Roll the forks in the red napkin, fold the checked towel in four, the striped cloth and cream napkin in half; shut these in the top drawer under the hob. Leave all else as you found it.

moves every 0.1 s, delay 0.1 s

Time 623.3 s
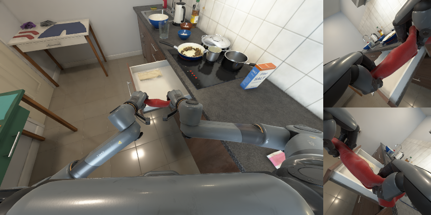C555 R513619339493595531479468593000t517542622i524558624m506559624r487554621e608586274 L477620338507593537482538409004t517462623i525439625m506443623r487446621e405612241 E498555

B500500516
B500500516
B500500515
B500500513
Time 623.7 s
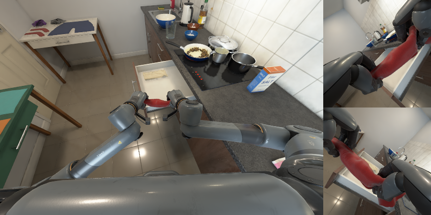C555 R513619339493595531479468593000t517542622i524558624m506559624r487554621e608586274 L477620338507593537482538409004t517462623i525439625m506443623r487446621e405612241 E498555

B500500511
B500500510
B500500508
B500500506
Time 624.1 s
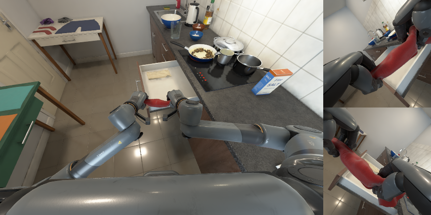C555 R513619339493595531479468593000t517542622i524558624m506558624r487554621e608586274 L477620338507593537482538409004t517462623i525439625m506443623r487446621e405612241 E498555

B500500504
hold
B500500501
B500500502
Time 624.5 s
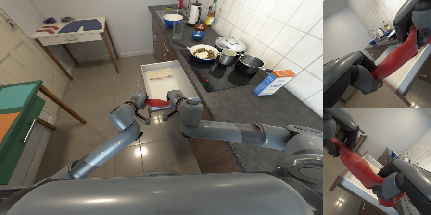C555 R513619339493595531479468593000t517542622i524558624m506558624r487554621e608586275 L477620338507593537482538409004t517462623i525439625m506443623r487446621e405612241 E498555

B500500505
B500500508
B500500510
B500500512
